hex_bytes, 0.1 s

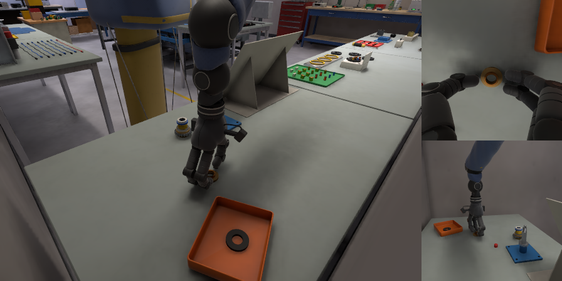R 0 414 464, -1 100 0, -47 0 -88, 47, tips 0 -35 159, 15 34 161, -15 34 161. Base. Camera 425, 0 55 83, 100 0 0

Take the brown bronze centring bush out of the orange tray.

8007FB813800800800B13800800800800800800800800800800800800
